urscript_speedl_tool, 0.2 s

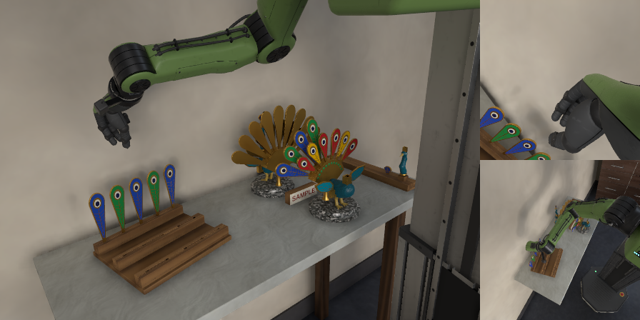R -281 253 799, 3 94 33, -78 -19 60, 17, tips 15 31 125, 23 63 125, 6 63 126, -10 40 66. Base. Camera 1317, -2 37 93, 100 6 0

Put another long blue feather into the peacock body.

speedl(in_tool([-0.003, 0.011, 0.051, 0.04, 0.03, 0.04]), a=5)
rq_move(210)
set_thumb([0.000, 0.000, 0.000])
set_index([0.000, 0.000, 0.000])
set_middle([0.000, 0.000, 0.000])
set_ring([0.000, 0.000, 0.000])
set_base([0.001, 0.000, 0.00])
